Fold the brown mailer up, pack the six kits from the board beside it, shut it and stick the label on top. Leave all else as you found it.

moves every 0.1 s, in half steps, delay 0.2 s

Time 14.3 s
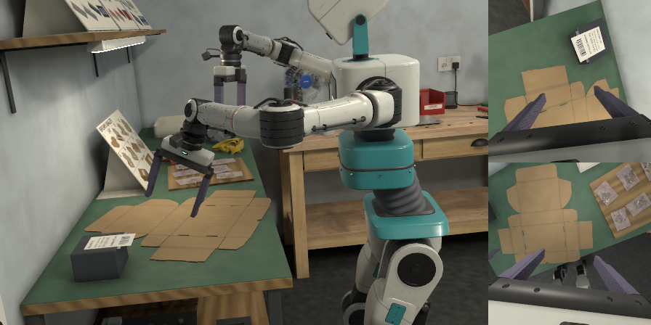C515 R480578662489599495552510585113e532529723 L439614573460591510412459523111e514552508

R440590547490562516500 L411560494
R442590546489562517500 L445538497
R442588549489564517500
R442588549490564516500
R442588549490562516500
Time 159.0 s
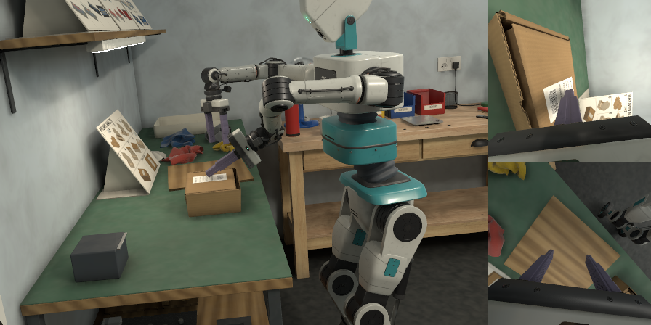C515 R463613760502600497565496424082e526550801 L457620671414550493450413496000e519549611

L503508500
L503502500
L503492500
L510484502
L533484501
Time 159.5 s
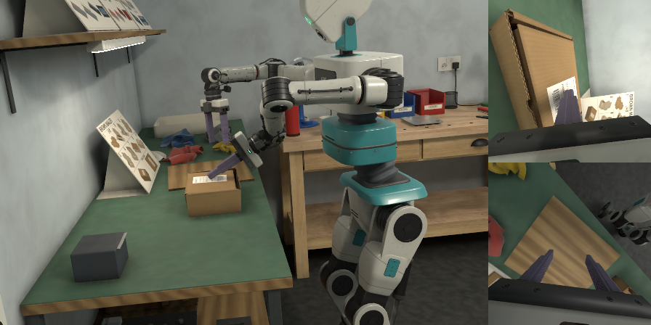C515 R463613760502600497565496424082e526551801 L459622671413549492451413496000e519550612

L555494503
L548506504
L527518504
L510520502
L503512500
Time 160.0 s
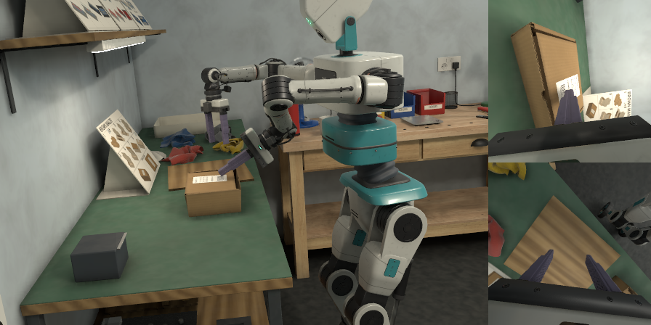C515 R463613760502600497565496424082e526551801 L468621672414550493450413496000e519549612

hold
L500502500
L502492499
L504482499
L503484500
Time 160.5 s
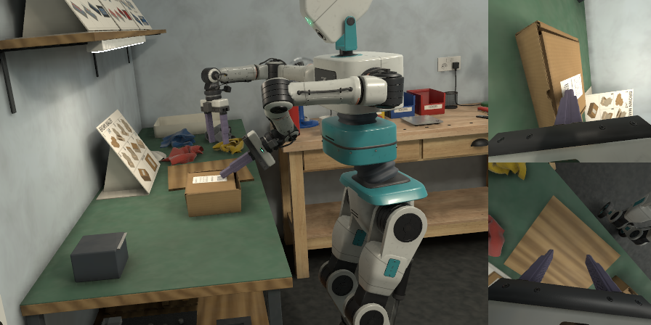C515 R463614760502600497565496424082e526551801 L469622672414550493451413496000e518551613

hold
hold
hold
L516460492500500500514
L534422485500500500531
L549412477
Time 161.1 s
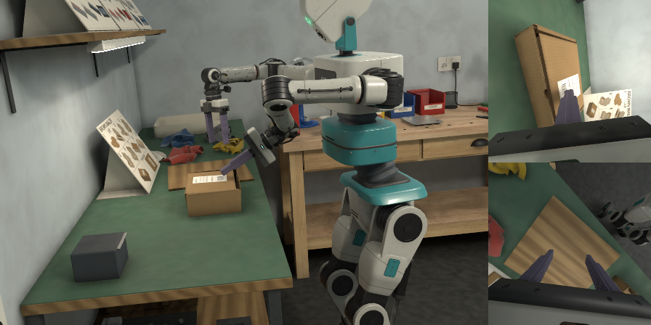C515 R463614760502600497565496424082e526551801 L470620672414550492450413496000e519549613

L558418472500500500540e515438474
L562420469500500500540e523416484
L559426471498498501540e523422486
L537456482498498501540
L512486493499498498522
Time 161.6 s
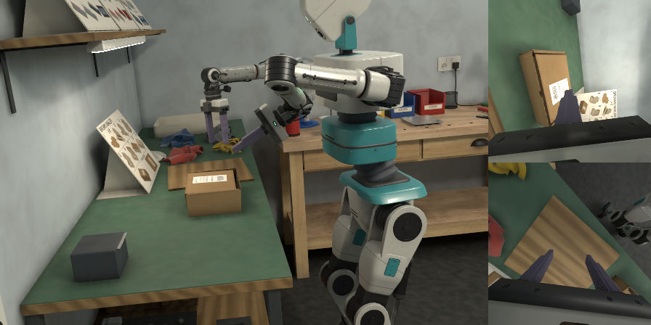C515 R463613760502600497565496424082e526550801 L483598666414550494450413496006e522532605

hold
L500500500500500500500
hold
L500500500
hold
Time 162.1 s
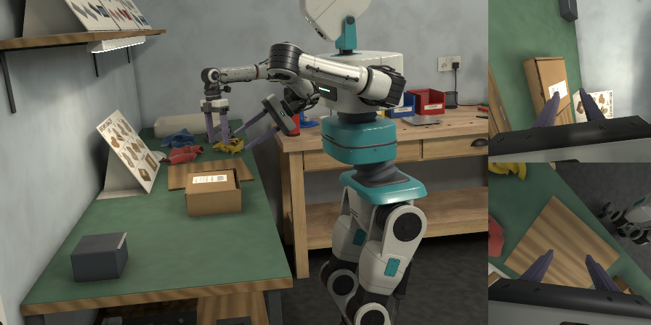C515 R463614760502600497565496424082e526550801 L488592664414550493450414496049e524527604

hold
hold
hold
hold
hold
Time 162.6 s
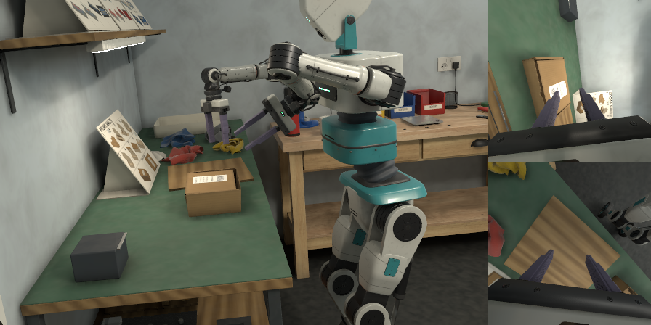C515 R463614760502600497565496424082e526550801 L488592664414550493450413496049e524527604

hold
hold
hold
hold
hold
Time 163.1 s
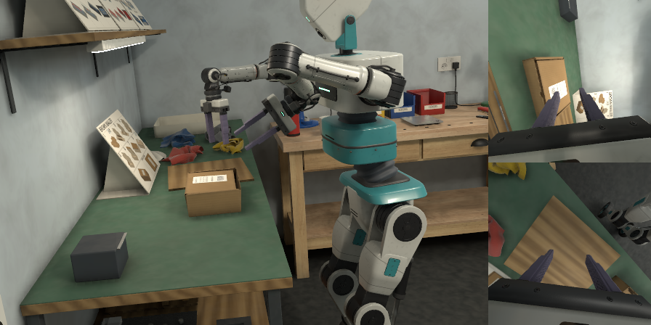C515 R463614760502600497565496424082e526550801 L488592664414550493450413496049e524527604

done
